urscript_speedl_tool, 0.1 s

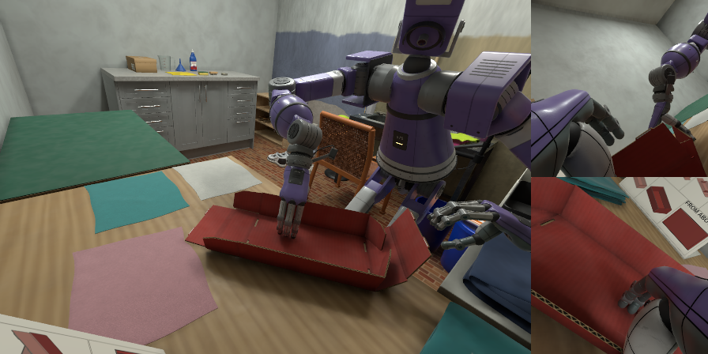R 107 387 511, 1 100 3, -24 3 -97, 85, tips 16 -3 124, 21 96 126, 4 97 125, -13 97 122. L 384 296 386, -77 62 18, 60 79 -15, 55, tips 15 -12 124, 21 -82 125, 4 -82 125, -12 -83 122. Base. Camera 406, 4 46 89, 100 -8 0

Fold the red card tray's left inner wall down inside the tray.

speedl(in_tool([0.000, 0.000, 0.000, 0.00, 0.00, 0.00]), a=5) # right
rq_move(30) # right
set_thumb([0.000, 0.000, 0.000]) # right
set_index([0.000, 0.000, 0.000]) # right
set_middle([0.000, 0.000, 0.000]) # right
set_ring([0.000, 0.000, 0.000]) # right
speedl(in_tool([-0.001, 0.061, 0.037, 0.00, 0.00, 0.00]), a=5) # left
rq_move(109) # left
set_thumb([0.000, 0.000, 0.000]) # left
set_index([0.000, 0.000, 0.000]) # left
set_middle([0.000, 0.000, 0.000]) # left
set_ring([0.000, 0.000, 0.000]) # left
set_base([0.000, 0.000, 0.00])
